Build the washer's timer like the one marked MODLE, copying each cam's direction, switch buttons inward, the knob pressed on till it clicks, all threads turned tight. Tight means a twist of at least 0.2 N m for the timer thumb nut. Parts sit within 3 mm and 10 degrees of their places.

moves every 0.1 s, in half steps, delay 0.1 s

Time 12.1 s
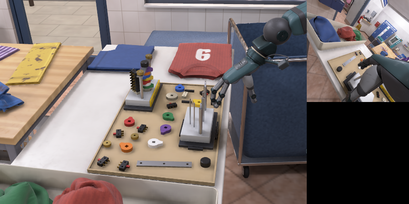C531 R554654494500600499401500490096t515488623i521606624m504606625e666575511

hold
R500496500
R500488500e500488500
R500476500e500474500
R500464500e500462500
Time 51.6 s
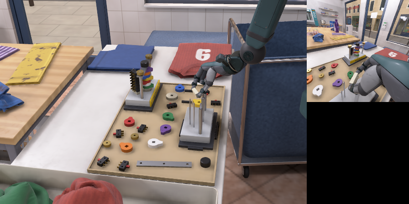C531 R529660528447583482467499594020t515522624i515570625m507543569e597538492

R413532443540436477500m500500497
R402558433554420473500
R406564431560414472500m500500497
R415564432565414475500
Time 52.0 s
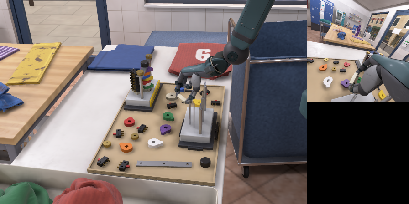C531 R515664519468594488431485570020t515522624i515570625m507543566e589541491

R417568431567414478500
R418574430568414480500m500501499
R420580430568414482500
R425586430564420488500
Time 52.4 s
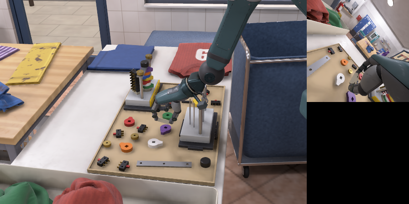C531 R498678507484597520402482507020t515522624i515570625m507544564e571552488

R431588436557430491500
R452572453539452494500
R472552470523472497500
R487530484511486500500
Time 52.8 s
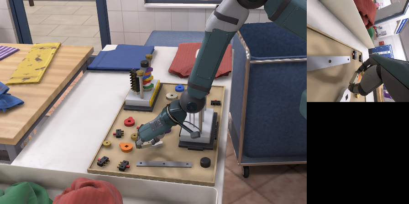C531 R484694497475584547410498456020t515522624i515570625m507544563e557568482

R494514492
hold
R501502497
hold
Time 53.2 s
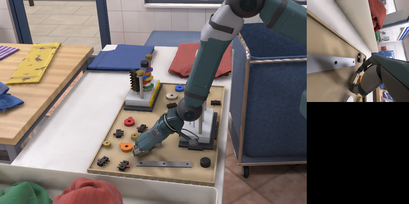C531 R482698495472582550413500451020t515522624i515570625m507544563e554571481

hold
hold
Rt501506499i501495499
Rt500501500i500499500
Rt500498500i500502500
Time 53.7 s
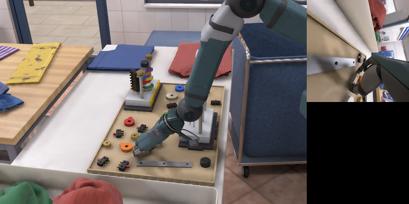C531 R482698495472582550413500451021t515522624i515571626m507544563e554572481

Rt500496500i500504500
Rt500493500i500507500m500499503
Rm500500506
Rt500497500m500500506
